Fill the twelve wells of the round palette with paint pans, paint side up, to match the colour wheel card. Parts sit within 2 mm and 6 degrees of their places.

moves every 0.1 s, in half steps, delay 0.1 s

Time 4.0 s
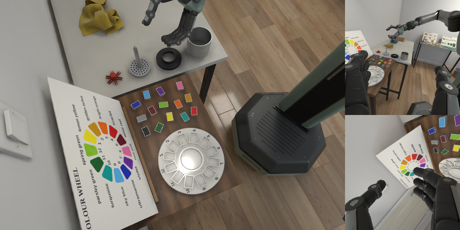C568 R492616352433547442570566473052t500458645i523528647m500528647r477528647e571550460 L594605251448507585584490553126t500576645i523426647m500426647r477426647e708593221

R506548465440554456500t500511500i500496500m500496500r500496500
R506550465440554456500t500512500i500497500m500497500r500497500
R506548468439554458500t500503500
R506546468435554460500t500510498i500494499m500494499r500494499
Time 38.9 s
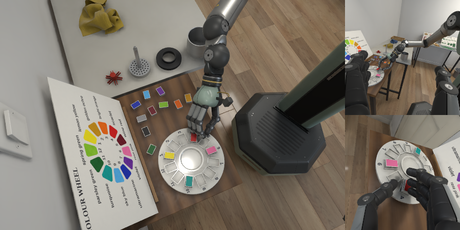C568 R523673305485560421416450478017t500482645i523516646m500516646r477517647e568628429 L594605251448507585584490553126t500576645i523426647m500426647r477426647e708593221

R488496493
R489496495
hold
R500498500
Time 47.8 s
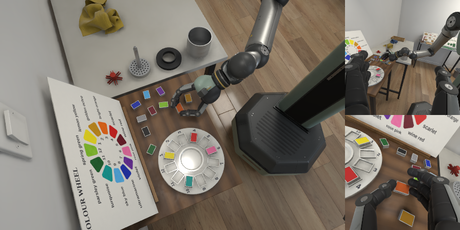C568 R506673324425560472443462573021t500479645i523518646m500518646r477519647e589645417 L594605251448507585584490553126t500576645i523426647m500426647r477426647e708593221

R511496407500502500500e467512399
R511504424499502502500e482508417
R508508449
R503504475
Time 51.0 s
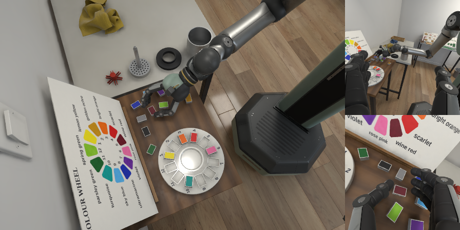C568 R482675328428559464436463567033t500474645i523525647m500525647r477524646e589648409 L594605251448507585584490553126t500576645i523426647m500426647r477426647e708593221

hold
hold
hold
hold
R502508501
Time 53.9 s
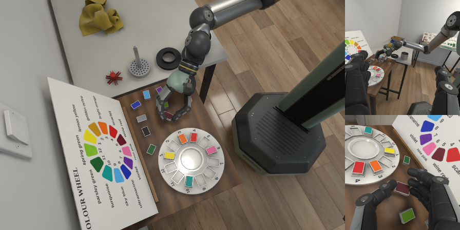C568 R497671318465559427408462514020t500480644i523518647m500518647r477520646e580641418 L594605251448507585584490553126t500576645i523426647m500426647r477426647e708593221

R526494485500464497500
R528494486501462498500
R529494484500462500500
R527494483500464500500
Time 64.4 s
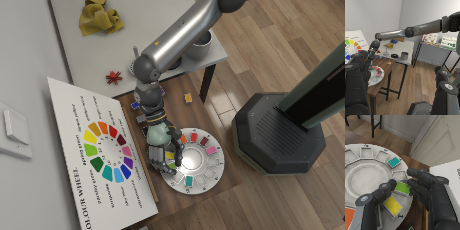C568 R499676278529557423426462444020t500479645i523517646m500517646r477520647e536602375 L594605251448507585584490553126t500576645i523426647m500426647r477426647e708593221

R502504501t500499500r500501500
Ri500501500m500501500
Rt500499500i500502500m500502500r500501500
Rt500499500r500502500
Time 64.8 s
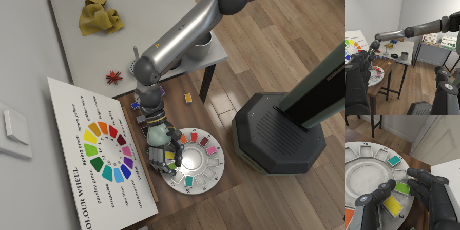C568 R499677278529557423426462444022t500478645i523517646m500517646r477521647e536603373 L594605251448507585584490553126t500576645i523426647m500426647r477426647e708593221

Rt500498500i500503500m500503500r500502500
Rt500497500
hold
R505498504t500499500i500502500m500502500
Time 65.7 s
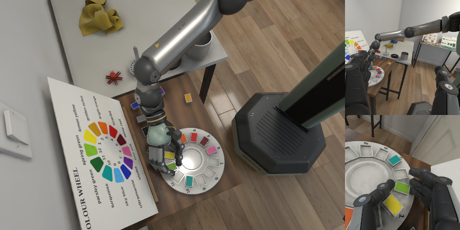C568 R499678278529557423426462444028t500476645i523522646m500522646r477523647e536603373 L594605251448507585584490553126t500576645i523426647m500426647r477426647e708593221

R498468516500508500500i500501501m500501501
R490478530499518502500t500501500i500500501m500500501r500498500
R482482544499528504500t500505500i500496500m500496500r500495500
R478482553499534504500t500502500i500499500m500499500r500499500
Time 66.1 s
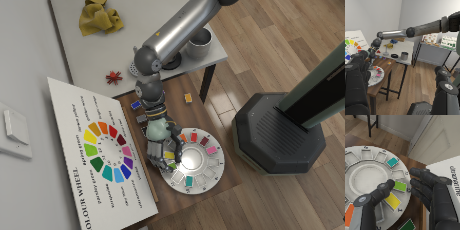C568 R497672281523558422423462449029t500476645i523523647m500523647r477523647e535604385 L594605251448507585584490553126t500576645i523426647m500426647r477426647e708593221

R475486558498538503500t500503499i500498499m500498499r500499499e519514599
R473488554498538503500t500502500i500498500m500498500r500498500
R475490551499536504500i500499500m500499500r500498500
R474494553501536506500t500502500i500499500m500499500
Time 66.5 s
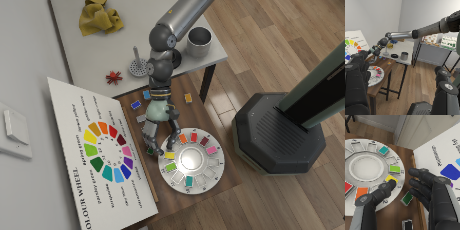C568 R491669293499558418413459472023t500479644i523520646m500520646r477520646e540607407 L594605251448507585584490553126t500576645i523426647m500426647r477426647e708593221

R475496554501538506500t500499500i500501500m500501500r500501500
R475496554499538504500t500502500i500499500m500499500r500499500
R474498553499536504500t500500501
R472502551502536504500t500501500i500499500m500499500r500499500
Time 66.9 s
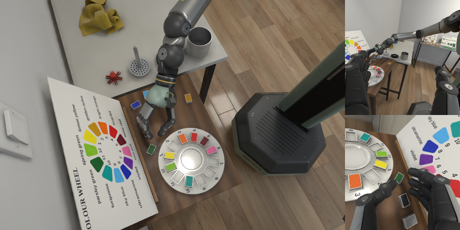C568 R484668305474558423410456497022t500480645i523519646m500519646r477519646e545606421 L594605251448507585584490553126t500576645i523426647m500426647r477426647e708593221

R474504553502538504500t500503499i500499500m500499500r500499500
R474506553502538504500t500501500
R474508553502536504500t500499500e508498516
R472510551502536504500e506500509
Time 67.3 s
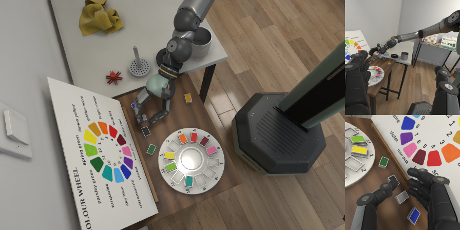C568 R477669317452558434414454521019t500482644i523518646m500518646r477518646e548605428 L594605251448507585584490553126t500576645i523426647m500426647r477426647e708593221

R472514551504536505500
R473514550505536504500r500501500
R479516539503530502500
R484512528502522501500
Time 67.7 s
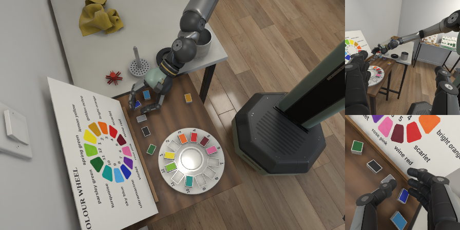C568 R470673328435558451424451542020t500480645i523518646m500518646r477518646e550606430 L594605251448507585584490553126t500576645i523426647m500426647r477426647e708593221

R494508515502512501500
R498500506
hold
hold
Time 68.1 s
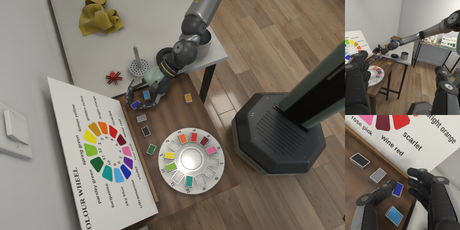C568 R468675332430558459429450549020t500480645i523518646m500518646r477518646e550608430 L594605251448507585584490553126t500576645i523426647m500426647r477426647e708593221

hold
hold
hold
R501496498
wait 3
R502510501
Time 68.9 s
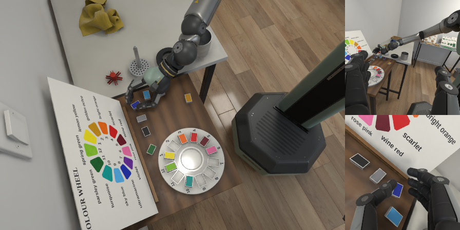C568 R468674332430558459429449549020t500480645i523518646m500518646r477518646e550608430 L594605251448507585584490553126t500576645i523426647m500426647r477426647e708593221

R502520501
R503524500
R502524501t500501500i500499500m500499500r500499500
R502518501t500505500i500496500m500496500r500496500
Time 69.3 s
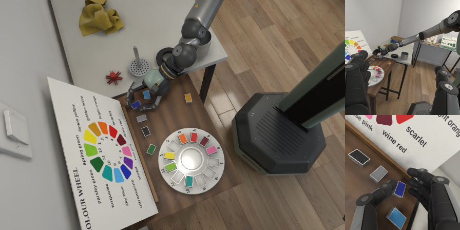C568 R468679332430558459429450549020t500480645i523518646m500518646r477518646e551610428 L594605251448507585584490553126t500576645i523426647m500426647r477426647e708593221

R502508501
Ri500496500m500496500r500496500
Ri500499500m500499500r500498500
R503498500t500503499i500499500m500499500
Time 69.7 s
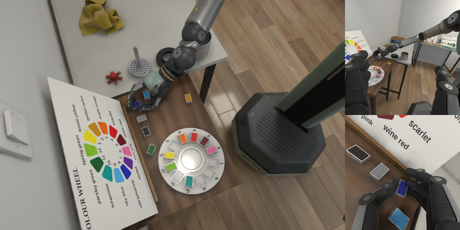C568 R467681332430558459429449549012t500484645i523514646m500514646r477514646e552612428 L594605251448507585584490553126t500576645i523426647m500426647r477426647e708593221

Ri500499500m500499500r500499500
R502496501
R502480501
R504466498500502500500r500498499
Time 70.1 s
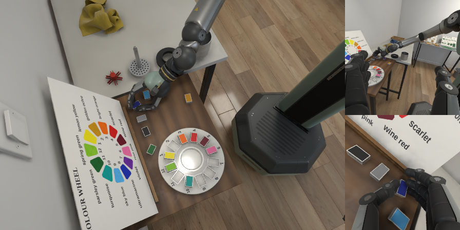C568 R468681332430558459429449549009t500486644i523513646m500513646r477514647e552612428 L594605251448507585584490553126t500576645i523426647m500426647r477426647e708593221

R516466485500510500500e493498492
R534474468500518500500e498518479
R548476451500528500500e505542459
R558478441499534502500e505554439
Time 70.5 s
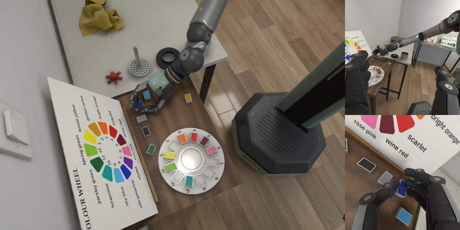C568 R472674328426558466434450556009t500486644i523513646m500513646r477514646e551611427 L594605251448507585584490553126t500576645i523426647m500426647r477426647e708593221

R562480436499536502500e498550422
R563482437500536500500e486532408
R563486437500536500500e470508392
R561490438502536501500e463490378
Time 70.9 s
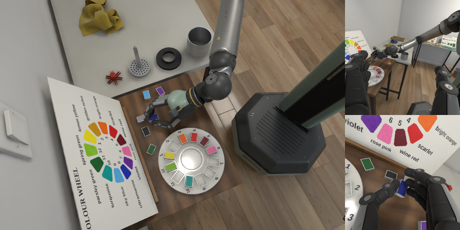C568 R485671314420558486451450572009t500486644i523513646m500513646r477514646e550621411 L594605251448507585584490553126t500576645i523426647m500426647r477426647e708593221

R559490439502536501500e466482374
R561492438500538500500e482486373
R558494441500538500500e502494375
R561494441501536498500
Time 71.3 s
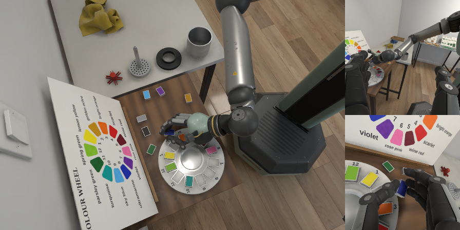C568 R498669300419558509473450582009t500486644i523513646m500513646r477514646e543617385 L594605251448507585584490553126t500576645i523426647m500426647r477426647e708593221

R561496441501536498500
R561500441500536500500
R559502439500536500500
R558504441500536500500
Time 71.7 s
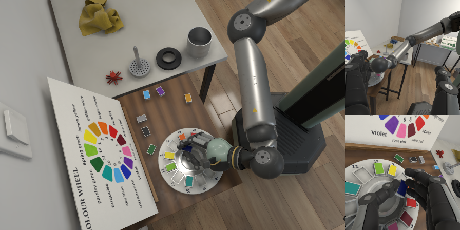C568 R511669287425558531496449586009t500486644i523513646m500513646r477514646e549618359 L594605251448507585584490553126t500576645i523426647m500426647r477426647e708593221

R561508441500536500500
R557510443500534500500
R545510456500526500500
R533510472500518500500
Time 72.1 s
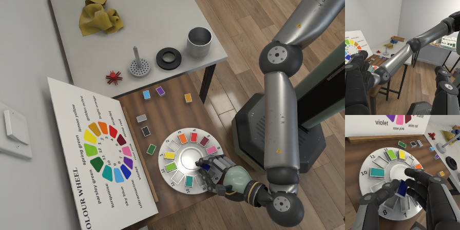C568 R524672274436558550518448584009t500486644i523513646m500513646r477514646e567617334 L594605251448507585584490553126t500576645i523426647m500426647r477426647e708593221

R517506490500510500500
R504500501
R499498504498500499500
R499498504
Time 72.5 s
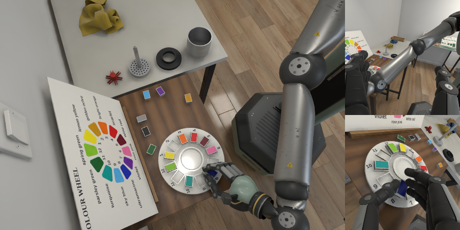C568 R528673271439558554524448582009t500486644i523513646m500513646r477514646e577615324 L594605251448507585584490553126t500576645i523426647m500426647r477426647e708593221

R499500504
R499510504500498500500
R501518506
R501518506498498499500
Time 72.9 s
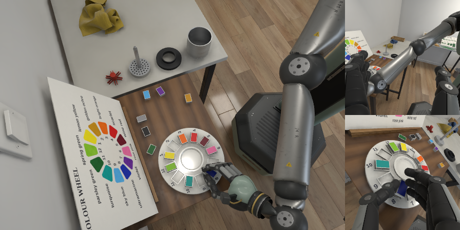C568 R528675271439558554523448582009t500486644i523513646m500513646r477514646e577615324 L594605251448507585584490553126t500576645i523426647m500426647r477426647e708593221

R499514504
R500508503t500501500r500499500
R502502504t500499500r500501500
R502500504i500501500m500501500
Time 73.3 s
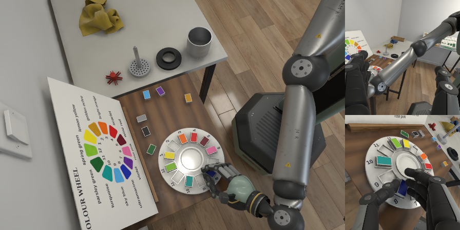C568 R528678271439559553522448582009t500486644i523513646m500513646r477515647e579616324 L594605251448507585584490553126t500576645i523426647m500426647r477426647e708593221

Rt500498500i500502500m500502500r500501500
Rt500498500
hold
Ri500501500m500501500
hold
R498496506
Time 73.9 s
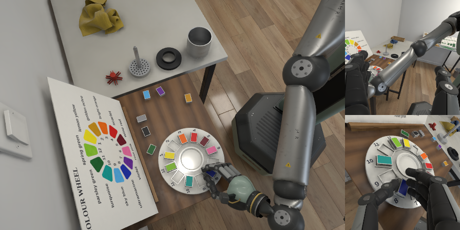C568 R528678271439559553522448583013t500484644i523515646m500515646r477516647e579616324 L594605251448507585584490553126t500576645i523426647m500426647r477426647e708593221

R498498509
hold
Ri500501500m500501500
Rt500499500
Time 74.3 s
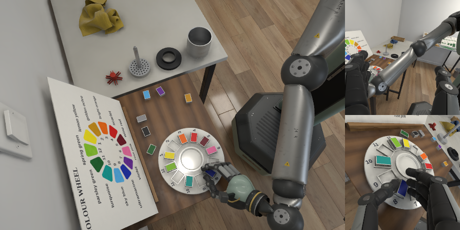C568 R528678272439559553522448583014t500484644i523515646m500515646r477516647e579617324 L594605251448507585584490553126t500576645i523426647m500426647r477426647e708593221

hold
hold
R501480506
R497466508
R483468523499494502500
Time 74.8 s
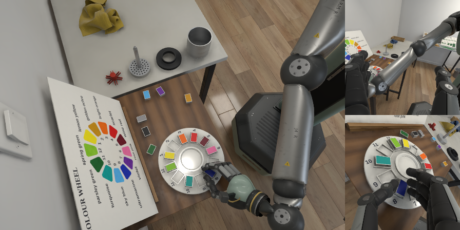C568 R528677272439559553522448583015t500483644i523516646m500516646r477516647e577617325 L594605251448507585584490553126t500576645i523426647m500426647r477426647e708593221

R474478543499486502500t500497501i500502500m500502500r500502500e427518573
R462484562497482500500t500494501i500506500m500506500r500506500e417528603
R452482572496480502500t500491501i500508500m500508500r500508500e424522610
R449484577496476502500t500493500r500507500
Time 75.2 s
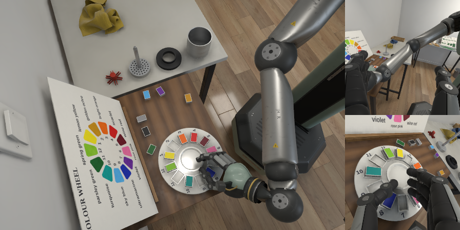C568 R522672279434559547515449585019t500481645i523518646m500518646r477518647e562620340 L594605251448507585584490553126t500576645i523426647m500426647r477426647e708593221

R449488577496474502500
R444490583496474502500
R444494583496474502500
R443496585496474502500
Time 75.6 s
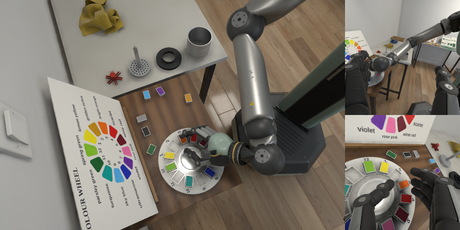C568 R510669296425559531499453588032t500474645i523524646m500524646r477525647e548620367 L594605251448507585584490553126t500576645i523426647m500426647r477426647e708593221

R443498585494474501500
R444502583494474501500
R444504583494474501500
R444508583494474501500
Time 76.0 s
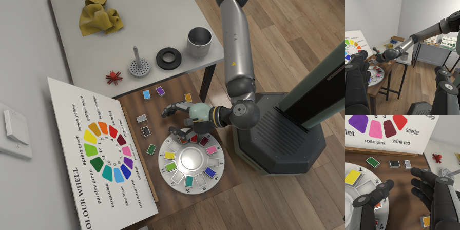C568 R497669314420559513482456588032t500474645i523524646m500524646r477525647e543617394 L594605251448507585584490553126t500576645i523426647m500426647r477426647e708593221

R443510585494474501500
R443512585494474501500e541496610
R445514581494474501500e535480595
R452514569496478499500
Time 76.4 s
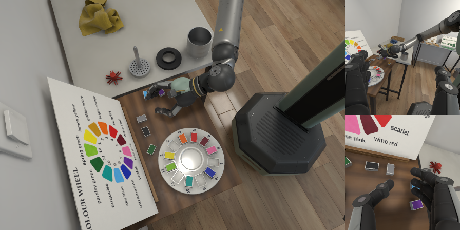C568 R484671331419559495465460585032t500474645i523524646m500524646r477525647e550615420 L594605251448507585584490553126t500576645i523426647m500426647r477426647e708593221

R465514551497484500500
R482510529497490500500
R493502512
hold
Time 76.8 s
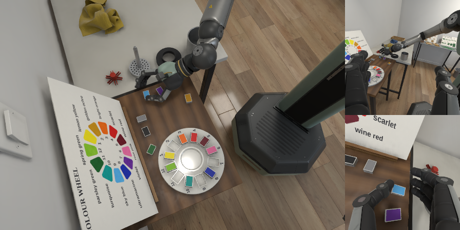C568 R476674343421559483454462580032t500474645i523524646m500524646r477525647e553609432 L594605251448507585584490553126t500576645i523426647m500426647r477426647e708593221

hold
hold
hold
R503500500
R502500497
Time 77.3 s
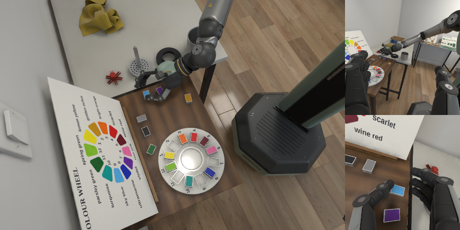C568 R476674343421559483454462580032t500474645i523524646m500524646r477525647e553609432 L594605251448507585584490553126t500576645i523426647m500426647r477426647e708593221

hold
hold
R503508500
R503518500
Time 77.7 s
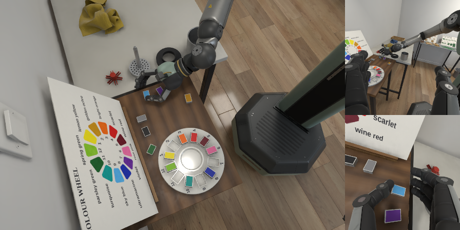C568 R476674343421559483454462580032t500474645i523524646m500524646r477525647e553609432 L594605251448507585584490553126t500576645i523426647m500426647r477426647e708593221

R504524498
R503524500t500501500i500499500m500499500r500498500
R502516501t500505500i500496500m500496500r500495500
R502508501r500495500
